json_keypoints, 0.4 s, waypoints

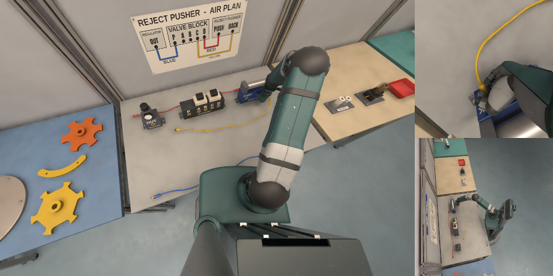R 664 -212 899, 63 -53 -56, -27 53 -80, 3, tips 19 34 106, 19 57 107, 6 45 62. Base. Head 0 64. Camera 2 173 1628, 44 0 -90, 0 -100 0
{"arm": {"points": [588.3, -148.6, 966.3, 667.4, -218.3, 907.9, 661.4, -206.2, 889.8], "thumb": [18.5, 33.7, 106.3], "index": [18.9, 57.4, 107.2], "middle": [6.3, 45.3, 62.1]}, "base": [0.0, 0.0, 0.000], "head": [0.003, 1.117]}

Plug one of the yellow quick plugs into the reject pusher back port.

{"arm": {"points": [580.0, -150.2, 963.6, 660.7, -222.4, 909.9, 653.6, -207.0, 886.4], "thumb": [18.4, 30.0, 106.8], "index": [18.0, 60.9, 107.4], "middle": [6.3, 45.2, 61.3]}}
